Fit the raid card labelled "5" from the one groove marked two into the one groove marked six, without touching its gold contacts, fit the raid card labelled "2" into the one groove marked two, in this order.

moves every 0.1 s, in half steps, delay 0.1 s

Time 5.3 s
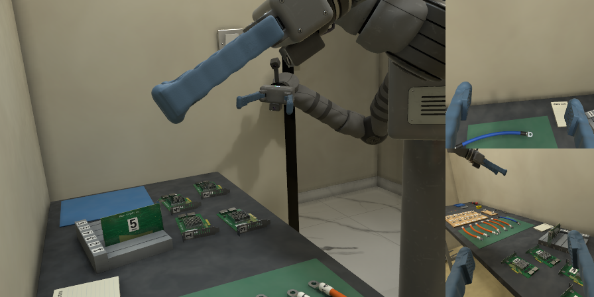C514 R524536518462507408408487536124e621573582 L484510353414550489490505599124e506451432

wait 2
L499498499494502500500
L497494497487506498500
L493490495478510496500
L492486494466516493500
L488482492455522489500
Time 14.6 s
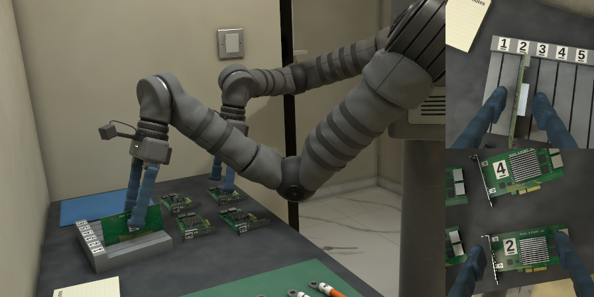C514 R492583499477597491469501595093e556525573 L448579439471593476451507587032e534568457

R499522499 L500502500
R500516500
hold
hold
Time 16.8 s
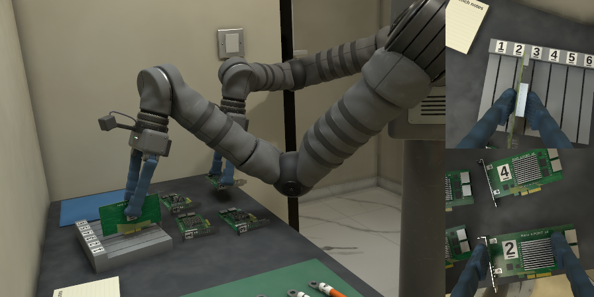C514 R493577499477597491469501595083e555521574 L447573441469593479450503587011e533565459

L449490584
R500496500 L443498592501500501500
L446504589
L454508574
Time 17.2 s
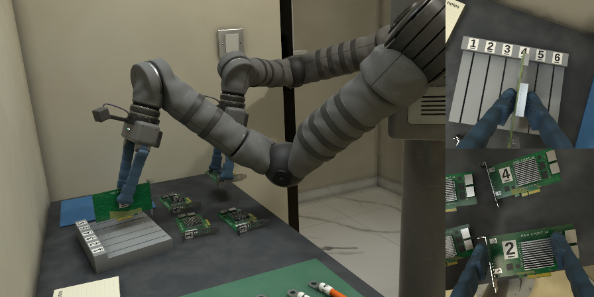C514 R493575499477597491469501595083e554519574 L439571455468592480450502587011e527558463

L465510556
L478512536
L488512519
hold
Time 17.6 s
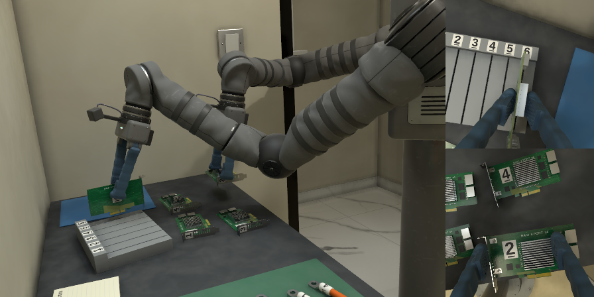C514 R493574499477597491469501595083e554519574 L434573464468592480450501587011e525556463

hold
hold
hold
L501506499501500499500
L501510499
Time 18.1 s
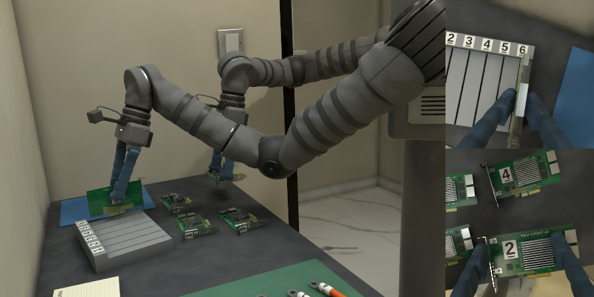C514 R493575499477597491469501595083e555519574 L434574465467592480450501587011e525556462

L501514499
L500512500501500499500
L500512500
L499510501
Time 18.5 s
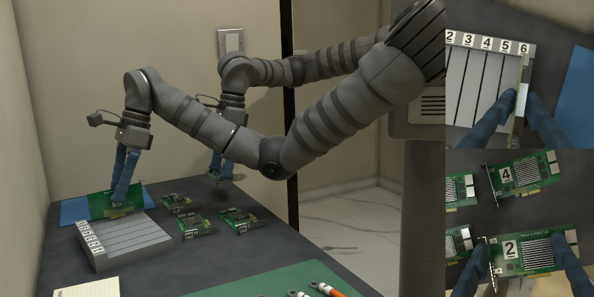C514 R493575499477597491469501595083e555519574 L434575465468593481450501587011e525557462

L500510500
L501508501
hold
hold
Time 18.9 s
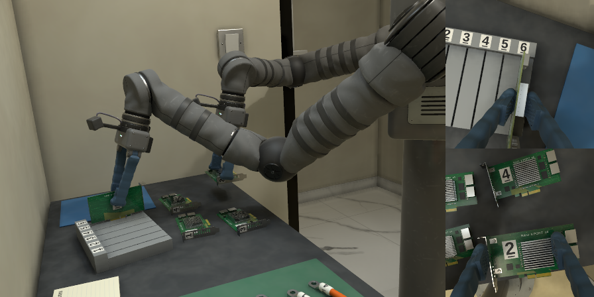C514 R493575499477597491469501595083e555519574 L434577465468593481450500587011e526557461

L500502500
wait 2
L500504500
L500508500
L500510500
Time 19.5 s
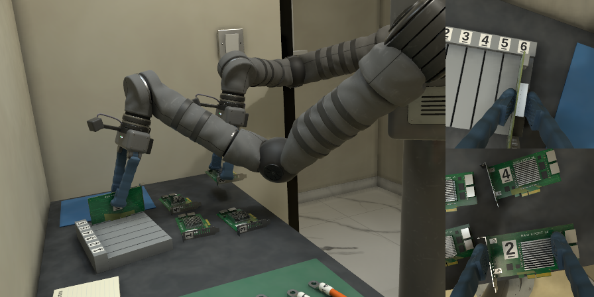C514 R493575499477597491469501595083e555519574 L434578465468593481450500587011e526558461

L500510500
hold
L500506500
hold
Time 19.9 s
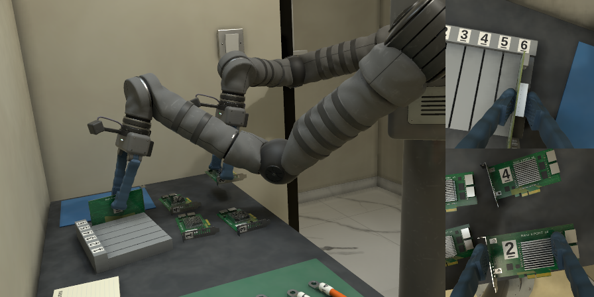C514 R493575499477597491469501595083e555519574 L434579465468593481450500587011e526558461

hold
L500504500500500500523
hold
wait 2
R499500501 L500498500500500500507
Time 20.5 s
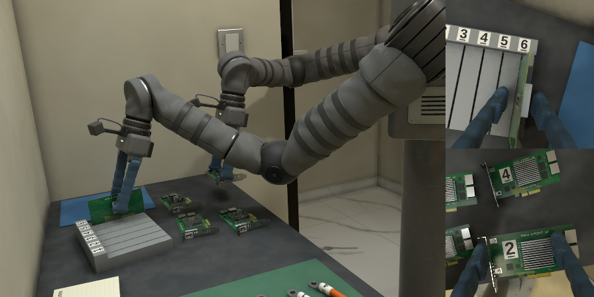C514 R493575499477597491469501595083e555519574 L434580465468593481450501587034e526559461

R492498500497498500500 L500490500
R480494499494494500500 L500478500500500500505
R463488495490488498500 L500456500
R447482492485482498500 L500438503501500501500
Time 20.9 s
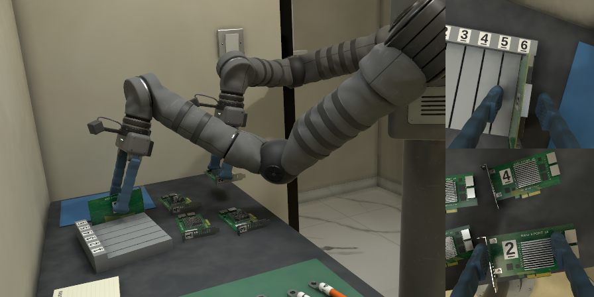C514 R492574499477597490468502595083e555519574 L434578465468593481450500587046e526558461

R430478491480478499500 L501426507506502503500
R421474487477474502500 L503426516510506505500
R420470486477470504500 L507438526518510508500
R421466485477468507500 L511454536526514511503
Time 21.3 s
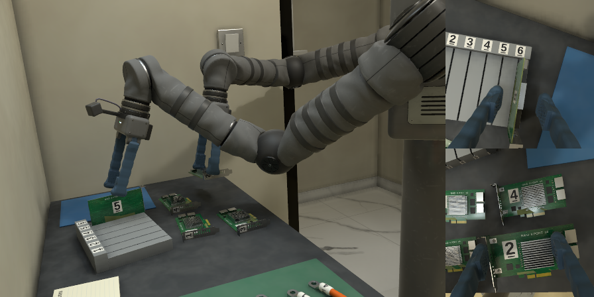C514 R480571498480595476456513589083e552519570 L434567466466593485452496588046e525552466

R427464485477468510500 L514468539533518513503
R433464482478470512500 L515476540537520515500
R440466481480470513500 L515478538537522515500e521520502
R446466479482468516500 L515478535539522513500e516522494
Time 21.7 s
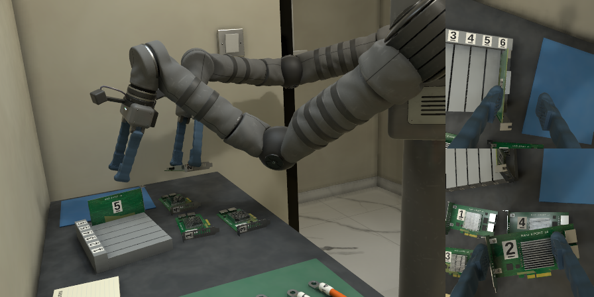C514 R470566496482591463442520579083e550518566 L436561472460592503460480589046e528553469

R452464479484468518500 L515476529539524513500e509522486
R456464481484468518500 L514474522540524512500e507520483
R461464481485468519500 L515468516539526513500e501516483
R466466480485468519500 L514466509540526512500e498512483
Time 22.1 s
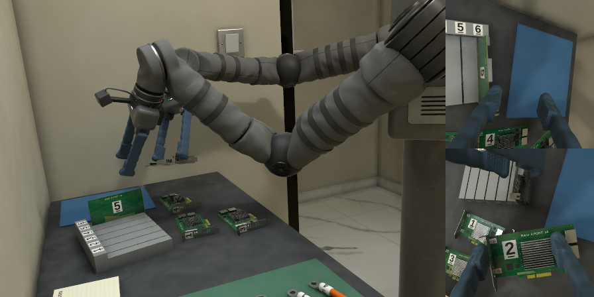C514 R461560493482585451427521565083e547517561 L439558477456585528474458587049e530557467

R470464479486468521500 L514466504539526511500e494506484
R473464479489468521500 L514464498539526511500e488502484
R477464478490468522500 L514460495541526509500e482496484
R480466478490468522500 L515458489539526508500e477496475
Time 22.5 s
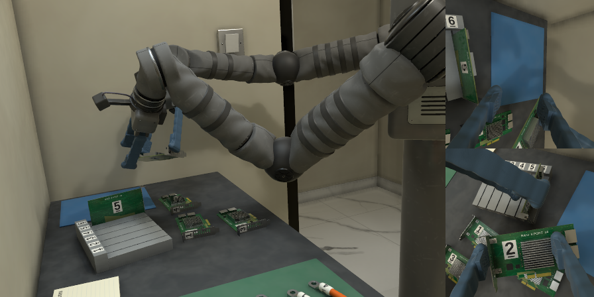C514 R455554489483579441413516546083e545514554 L441551478457572555490436576049e528559464

R483466478490468522500 L512456484539526508500e473506455
R485468481492470521500 L512456478539526508500e470520425
R488468481495472521500 L512458478538526506500e472532404
R491472481495474518500 L512462478534524505500e478534398
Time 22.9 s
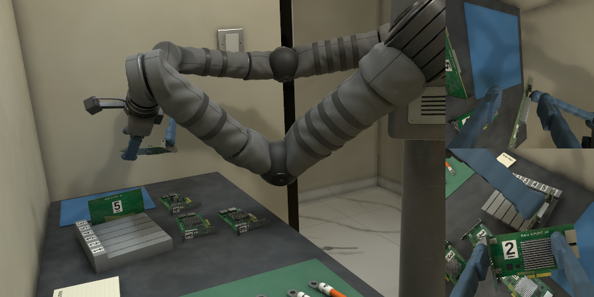C514 R453549486484574435405507531083e543511550 L443545476463559572501423563049e525559458

R495478486496480514500 L511468482527518503500e486528413
R496486490498486510500 L508476485518512502500e491520436
R497492494500492506500 L506486492511508501500
hold
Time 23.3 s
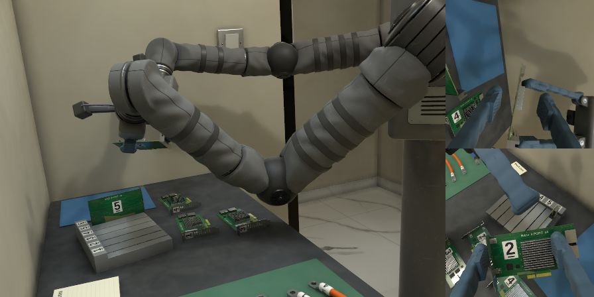C514 R451545484486572432402499519083e542508546 L445540472471546584509414550049e522564444

hold
hold
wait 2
L500504506500500500494
L501508513500500500488e510506508
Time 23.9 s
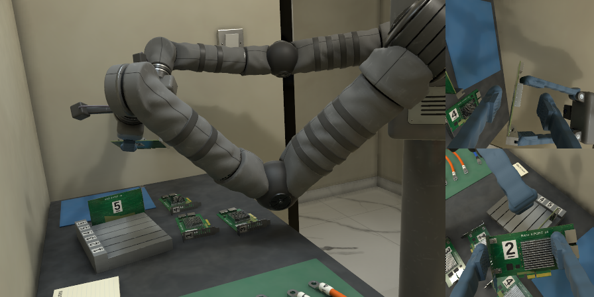C514 R451545484486572432402498518083e541507544 L445539472473544586510413548049e521565441

L504516526e516512512
L505522536499498501483e523516514
L507526547e530520519
L507530550e532520517
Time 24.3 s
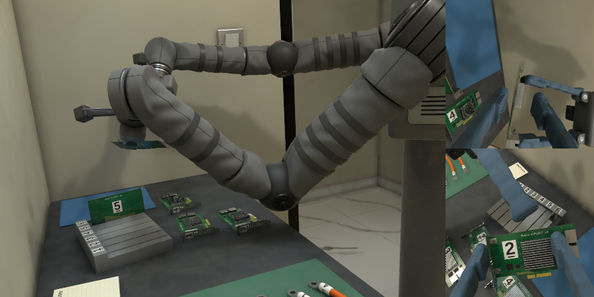C514 R451545484486572432402498518083e541507544 L446541475472544586510413548032e523566443

L506528548e529520509
L505524541e524520500
L504518531e518514500
L503512521
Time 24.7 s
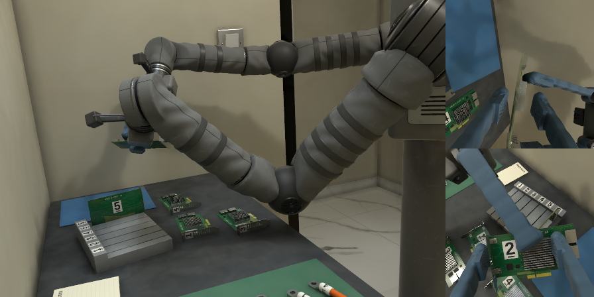C514 R451545484486572432402498518083e541507544 L447546483472544585510413548032e528569444

hold
L500504506
hold
L500502500500500500468
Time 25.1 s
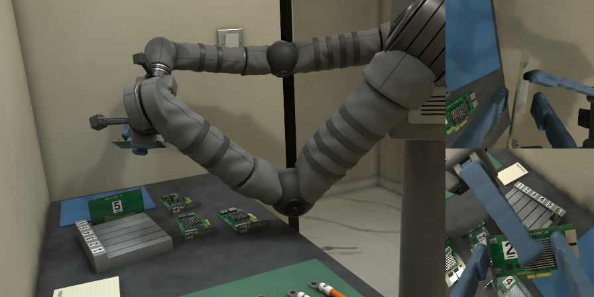C514 R451545484486572432402498518083e541507545 L447547485472544585510413548032e530570445

L500500500
hold
hold
hold
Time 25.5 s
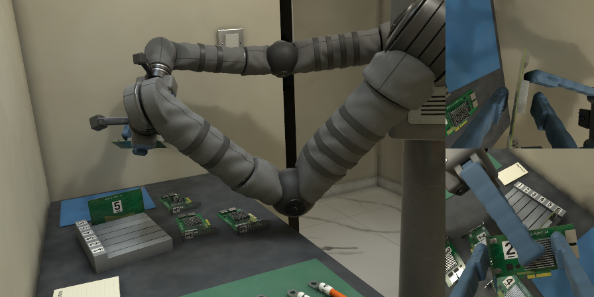C514 R451545484486572432402498518083e541508545 L447547485472544585510413548025e530570445

hold
hold
hold
R501500501500500500510
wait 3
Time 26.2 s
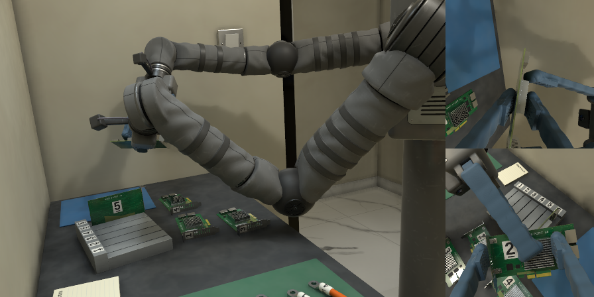C514 R451545484486572432402498518083e541508545 L447547485472544585510413548011e530570445

hold
hold
R499498501
R500494503
R500486508
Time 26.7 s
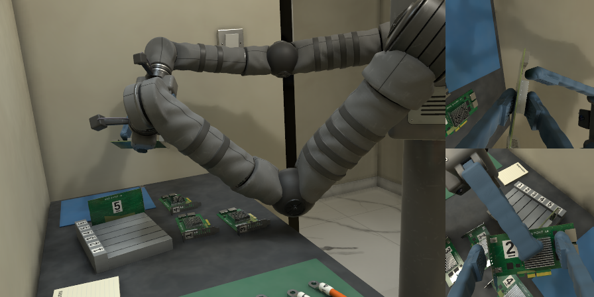C514 R451545484486572432402498518093e541508545 L447547485472544585510413548011e530570445

R503478516
R504470526 L499500499497500500500
R505464533501500499500 L495498494496498498500
R505464533 L489496488488496495500
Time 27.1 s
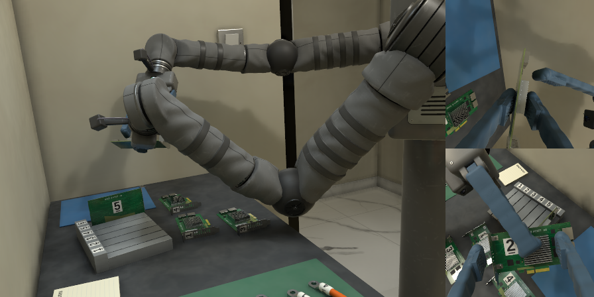C514 R452542486486572432402498518093e542506547 L447547485472544585510413549011e530570445

R506470530 L483496478481492493500
R503480521 L476494470472490490500
R501490513 L471494462465488488500e446472431
R501496504 L470494455460486488500e438466408
